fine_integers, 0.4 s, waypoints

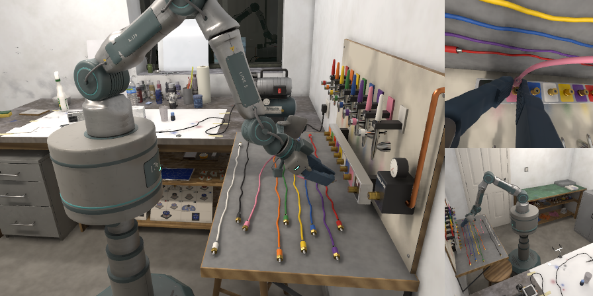R 716 -120 929, 78 17 -60, -4 97 23, 12. Base. Camera 545 -966 1363, -14 91 -38, 99 13 -4
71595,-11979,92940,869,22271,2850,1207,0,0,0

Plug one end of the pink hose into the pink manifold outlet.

71527,-11789,92901,865,22276,2856,887,-3,2,-1
